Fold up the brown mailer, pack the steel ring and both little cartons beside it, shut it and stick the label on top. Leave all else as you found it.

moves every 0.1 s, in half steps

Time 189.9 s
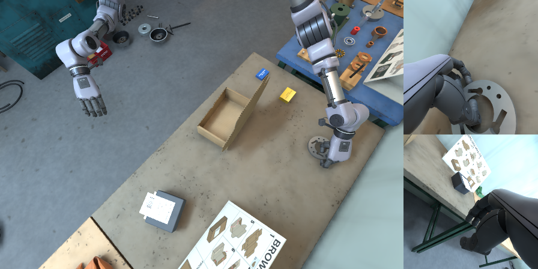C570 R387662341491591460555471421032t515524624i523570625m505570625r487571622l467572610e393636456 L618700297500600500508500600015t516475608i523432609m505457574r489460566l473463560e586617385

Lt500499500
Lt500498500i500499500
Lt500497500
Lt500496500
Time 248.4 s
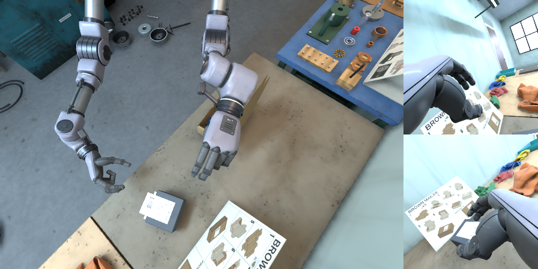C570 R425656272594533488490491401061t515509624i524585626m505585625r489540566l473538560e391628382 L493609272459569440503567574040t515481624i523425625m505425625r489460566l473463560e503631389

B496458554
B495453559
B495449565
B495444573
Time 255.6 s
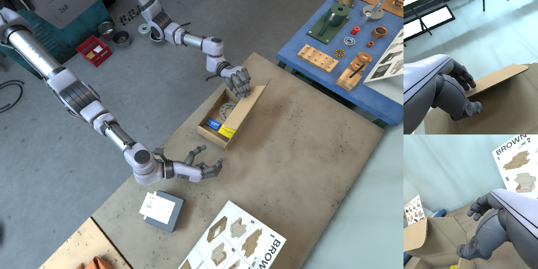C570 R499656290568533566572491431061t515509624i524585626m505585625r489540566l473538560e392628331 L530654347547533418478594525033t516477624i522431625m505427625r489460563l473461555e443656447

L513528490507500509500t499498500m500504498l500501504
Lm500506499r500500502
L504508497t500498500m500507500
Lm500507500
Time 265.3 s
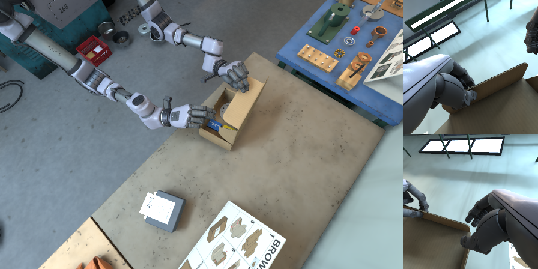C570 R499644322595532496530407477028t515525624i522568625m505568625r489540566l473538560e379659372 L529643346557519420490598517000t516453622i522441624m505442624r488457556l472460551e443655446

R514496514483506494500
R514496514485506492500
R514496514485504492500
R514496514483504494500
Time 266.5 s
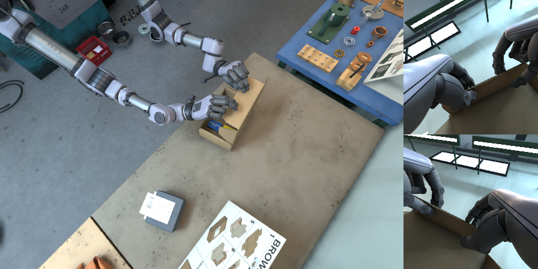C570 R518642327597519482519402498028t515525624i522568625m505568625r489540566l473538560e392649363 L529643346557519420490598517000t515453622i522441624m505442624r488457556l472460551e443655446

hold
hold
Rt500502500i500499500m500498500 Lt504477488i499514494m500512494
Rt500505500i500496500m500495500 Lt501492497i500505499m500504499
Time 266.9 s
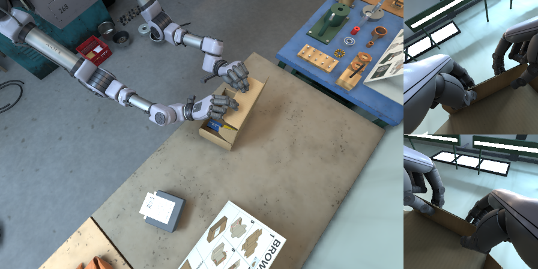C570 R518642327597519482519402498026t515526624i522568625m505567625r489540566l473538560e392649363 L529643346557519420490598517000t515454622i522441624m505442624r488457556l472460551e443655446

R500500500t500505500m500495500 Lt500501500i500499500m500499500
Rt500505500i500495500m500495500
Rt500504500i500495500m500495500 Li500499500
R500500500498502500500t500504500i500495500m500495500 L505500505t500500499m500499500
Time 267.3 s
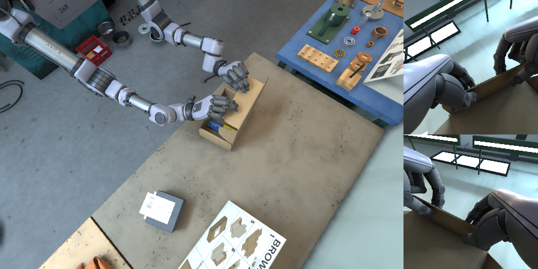C570 R518642327596519482519402499014t515532624i522561625m505560626r489540566l473538560e392649363 L529643346556520420490598517001t515456623i522439625m505440624r488457556l472460551e443655446

Rt500504500i500495500m500495500 L523494537501506504500t500502500i500497500m500497500
R500500500500500500500t500504500i500495500m500494500 L544490571501510508500t500511501i501492500m500493500r500501503l500501502
Rt500504500i500495500m500494500 L549492578500510514500t500518501i501488500m500489500r500501505l500501504
R500502502t500505500i500500499m500500499 L539496563498510518500t500519502i501488501m500488501r500501505l500501504
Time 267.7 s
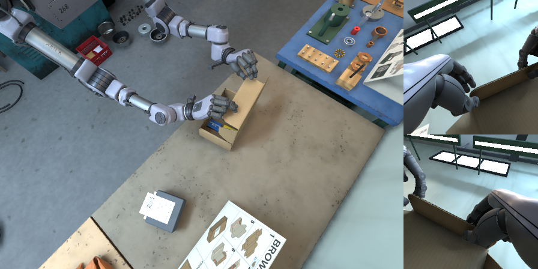C570 R518642327596519482519402499003t515537624i521556625m505554626r489540566l473538560e392649363 L537642359549524416484597518023t515469623i523429625m505431624r488458560l472461554e448656455

Rt500505500i500501500 L523498539498508518500t500517501i501489500m500488501r500501505l500501505
Rt500505500i500502500 L513500524500504518500t500514501i501489500m500489501r500501505l500501504
Rt501506498i500498499m500496499 L510502517500502518500t500513500i501489500m500489500r500501504l500501503
Rt502519491i499490496m500489495r500500498l500500498 L508502515498504518500t500510500i501491500m500492500l500501502
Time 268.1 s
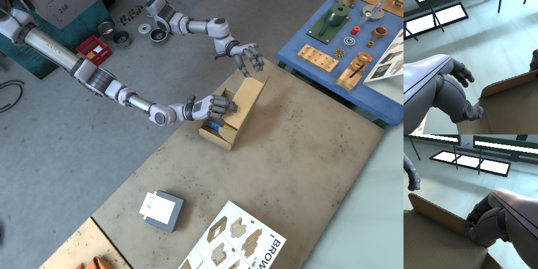C570 R518642327596519482519402499000t515542624i521557625m505556625r489540566l473538560e392649363 L540642365542530414471594518055t515486625i524415625m505417625r489459565l473462558e449656459

Rt504531482i499482492m500482491r500500497 L510504517498504518500i500496500m500496500
Rt505534479i498481491m500481489r500500497l500500497 L508504517500502518500i500499500m500499500
Rr500500497 L508504515500504518500i500502500m500501500
Rt506533481r500500497l500500498 L508504515498504518500i500503500
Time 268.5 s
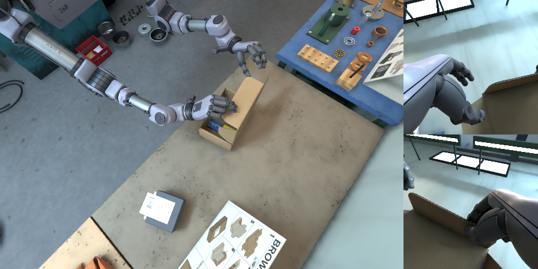C570 R518642327596519482519402499000t515544623i521556624m505555625r489540562l473538556e392649363 L541643368534534413459589519061t515491624i524414625m505415625r489460566l473462559e449656460

Rr500500497l500500498 L515504520499504524500
Rr500500497l500500498 L517506524500506532500
L519508524499508534500
Rr500501497l500501498 L519510522499508536500
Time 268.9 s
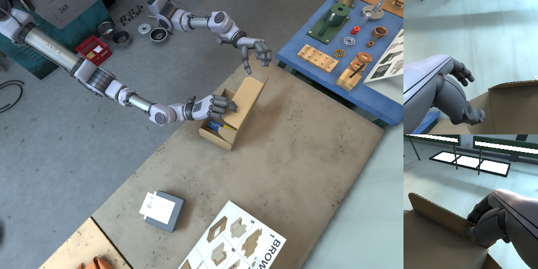C570 R518642327596519482519402499000t515544623i521556624m505555625r489540559l473538554e392649363 L544644373523540411443579521060t515491624i524415625m505415625r489460566l473462559e451655462

L517510520499508534500
L519510520499508534500
R500504500r500501499l500501498 L519510520501508534500
L519510520501508536500
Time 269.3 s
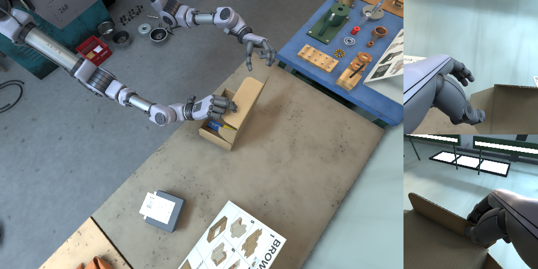C570 R518642327596519482519402499000t515544623i521556624m505555625r488542556l472539552e392649363 L548647378504543410424560525060t515491624i524415625m505415625r489460566l473462559e455653464

L519512518499508536500
L518514516499508534500
L521516507501508534500
L522518497501508536500
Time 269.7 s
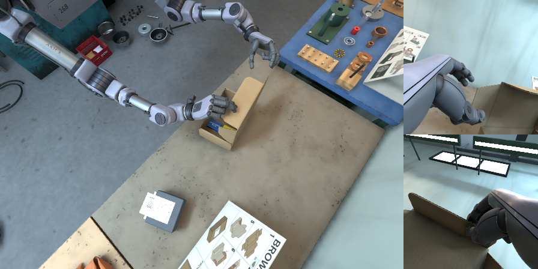C570 R518642327596519481519402499000t515544623i521556624m505555625r488542556l472540551e392649363 L552650380487541410412538529060t515491624i524415625m505415625r489460566l473462559e462648465

L523518493499508534500
L521520493499508534500
L522520495501508534500
L517520488500508532500
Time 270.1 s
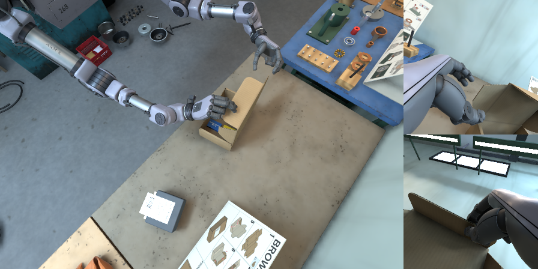C570 R518642327596519481519402499000t515544623i521556624m505555625r488542556l472540551e392649363 L556654378471534410407514535060t515491624i524415625m505415625r489460566l473462559e470639460

L488510459501504520500
L463504434
R496504501 L465504450
L488500483
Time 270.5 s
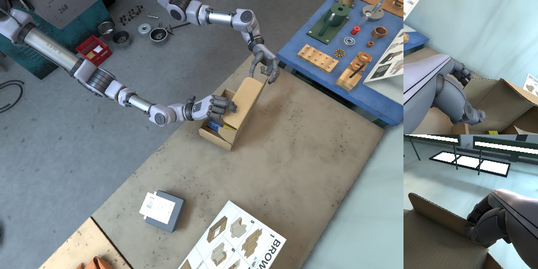C570 R518642327596519482519402499000t515544623i521556624m505555625r488542556l472540551e392649363 L550655368468532411407508536060t515491624i524415625m505415625r489460566l473462559e468638453

hold
hold
L492500503
Rt506532482m500481489r500501499l500501499 L485498506
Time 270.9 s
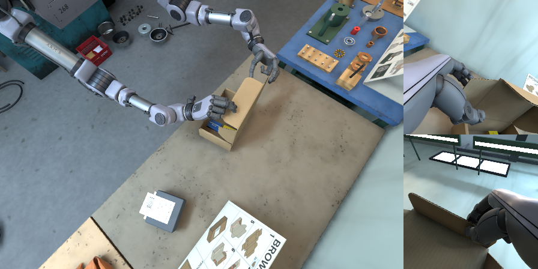C570 R518642327596519482519402499000t515543623i521556624m505555625r488542556l472540551e392649363 L550655369469533411407508536060t515491624i524415625m505415625r489460566l473462559e468639454

R500502500 L471500510
L457502510500498500500
L446504505500496500500
L445502495i500503500
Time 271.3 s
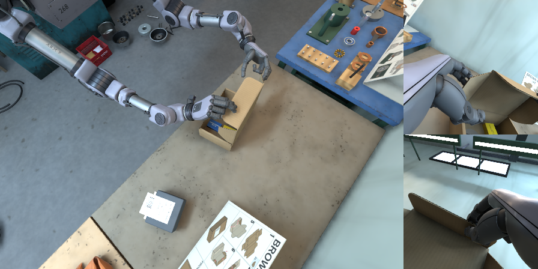C570 R518642327596519482519402499000t515543623i521556624m505555625r488543555l472540550e392649363 L543655371471533410406509534062t515491624i524413625m505415625r489460566l473462559e460648458

L447502483498498500500m500501500
L452502474498498500500i500504500
L455502464498498500500i500504501
L460500459500496500500
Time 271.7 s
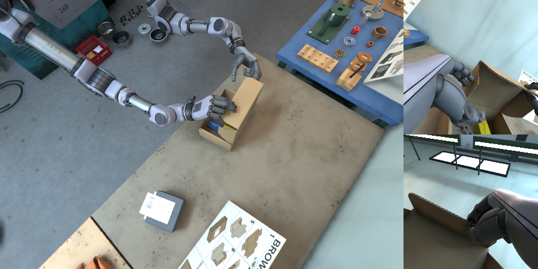C570 R518642327596519482519402499000t515543623i521556624m505555625r488543555l472540550e392649363 L532655365473532409405509531061t515491624i524414626m505416625r489460566l473462559e450654455

L466500454500496500500
L473500451i500504500
Ri499482492m500480488 L483500448498498502500
L497498446
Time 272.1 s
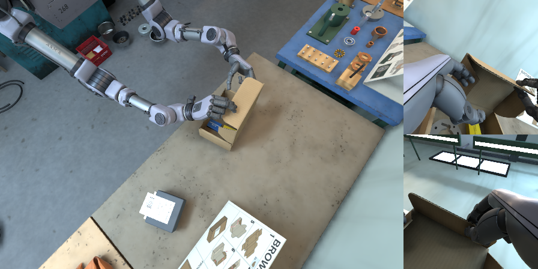C570 R518642327596519481519402499000t515543623i521556624m505554624r488543555l472540550e392649363 L527655355476531408404508528058t515491624i524419626m505416625r489460566l473462559e445655447

L509500448500496500500
L516500453i500498500
L510500472i500498500m500499500
L505498491i500498500
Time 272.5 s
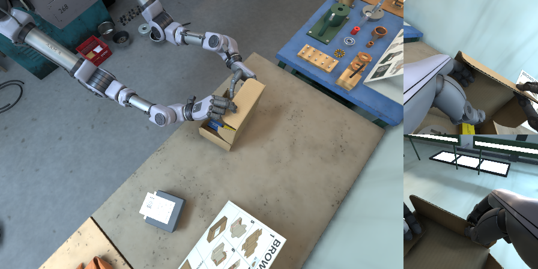C570 R518642326596519481519402499000t515543623i521555624m505554624r488543555l472540550e392649363 L530655347477532408404508527058t515491624i524417626m505418625r489460566l473462559e447650439

Li500498500m500497500
L500500500
Lm500496500
hold
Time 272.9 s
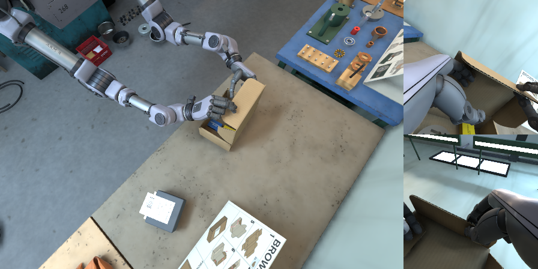C570 R518642326596519481519402499000t515543623i521555624m505554624r488543555l472540550e392649363 L530655347477532408404508527059t515491624i524416626m505417625r489460566l473462559e447650439

hold
Lm500496501
hold
hold
Lm500495500
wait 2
Rt502517493i499491497m500490495 L503500540500508500500t500503500i500497500m500491500
Rt500499500i500499500m500499500 L507502580500516500500t500507500i501493500m500487499
Ri500501500m500501500 L525504596502518498500t500510500i501490500m500485499
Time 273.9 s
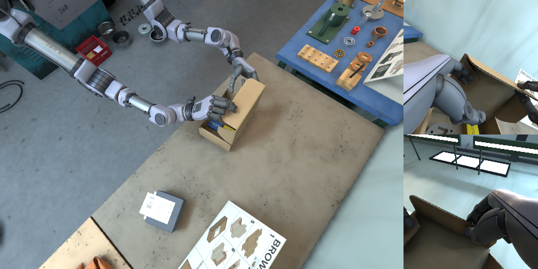C570 R518642326596519481519402499000t515542624i521556625m505554625r488543555l472540550e392649363 L530655355472532409406508532067t515493625i524413626m505408626r489460566l473462559e449652446

R496502503 L539502582502518498500t500511500i501488499
R482496498t500501500i500501500m500501500 L538494555504514497500t500511500i501491500m500493500
R462492499500502500500t500500499i500501500m500501500 L524488529505508495500t500511499i501493500m500494501
R447494497500506500500t500496500i500505500m500505500r500500501 L512492517505504493500t500508499i500495500
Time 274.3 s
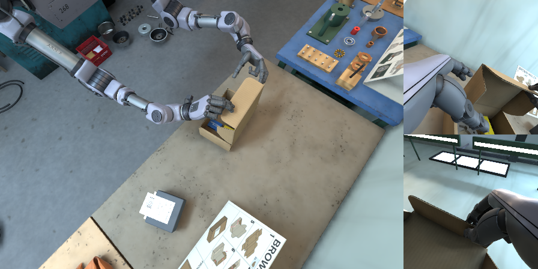C570 R516642327596519481519402499002t515540624i521557625m505556625r488543555l472540550e388653366 L537654368465535413409510540092t515506625i525400626m505398625r489460566l473462559e459649456

R445496497t500488500i501511500m500509500r500498505l500499504 L510492513505504493500i501495499m500497500
R455496496502502502500t500485501i501513500m500511500r500497506l500499505 L516488514507504493500
R461496495504502503500t500486500i501512500m500511500r500497507l500499504 L518486516507504493500
R463496493504502503500t500488500i501511500m500511500r500499506l500499504 L516488514505504493500
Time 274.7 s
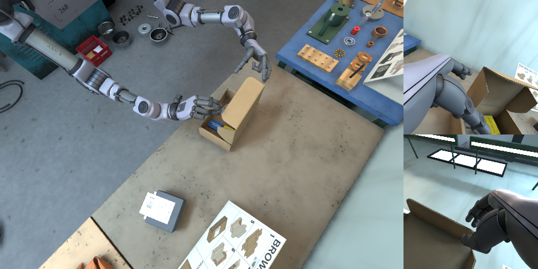C570 R504641325595521479521402497028t515526624i523571625m505568625r489540562l472539555e381659372 L540652371464541416411513544096t515512623i526395625m505394625r489460566l473462559e462646458

R463500493506502503500t500488500i501511500m500511500l500499504 L512490515505504493500
R470502490509500507500t500488500i501511500m500511500l500499504 L512490511505502493500
R480504487512498511500t500490500i501508500m500509500l500499502 L511486509505502493500
R484504484512496511500i500504500 L513484506507504493500
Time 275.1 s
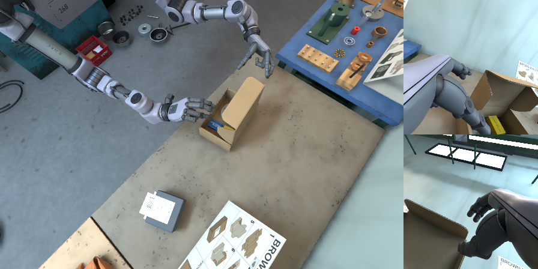C570 R497642323594527481526404491056t515512624i524584625m505582625r489540565l473538559e377661377 L542650374464546419413515547096t515512623i526395625m505394625r489460566l473462559e465644458

R482506484513498510500i500500501 L511484507507504493500
R482506484514498512500i500499500 L508484503505504493500
R482506486514496512500i500499500 L506484499505504493500
R484506486513496510500 L506482497505504493500
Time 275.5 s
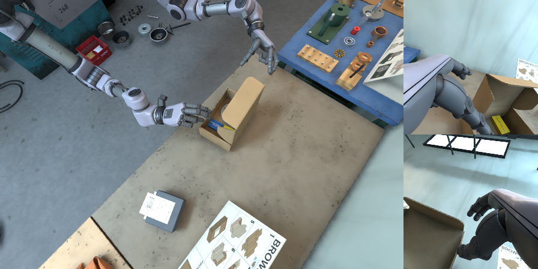C570 R493644320592537487535408482060t515509624i524584625m505584625r489540565l473538559e377661377 L544646375465551422415518550096t515512623i526395625m505394625r489460566l473462559e467641457

R482506484514498512500r500500501 L505480495507504493500
R475508477518496516500 L507474495509504491500
R468512472523494519500 L509466495510506487500
R465512466525494523500 L511460492510508485500
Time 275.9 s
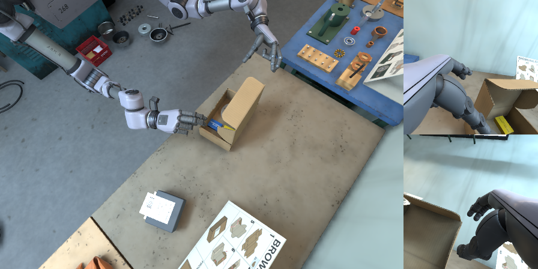C570 R488646317588547495544414474060t515509624i524584625m505584625r489540566l473538559e375662374 L546642374466557426418520553096t515512623i526395625m505394625r489460566l473462559e470637455

R465512468527494523500 L511462492512508486500
R466512470527492523500 L506468487512506486500
R465514468527492523500 L499472480512506486500
R467514468525494523500 L494474473512508486500
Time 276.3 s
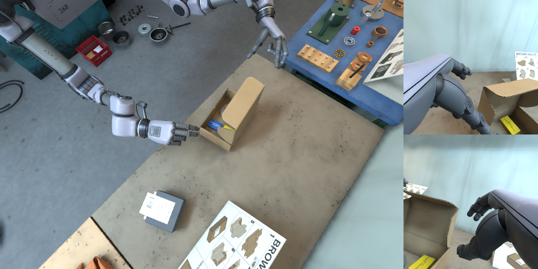C570 R481649310579561510559430461060t515509624i524584625m505584625r489540566l473538559e370662364 L548635372469567433423523560096t515512623i526395625m505394625r489460566l473462559e473631449

R476514473525494523500 L491478465510508487500
R500520484526498525500 L491480463510506487500
R523524493526502525500 L489480463512506486500
R536524501524504525500 L489480463512508486500
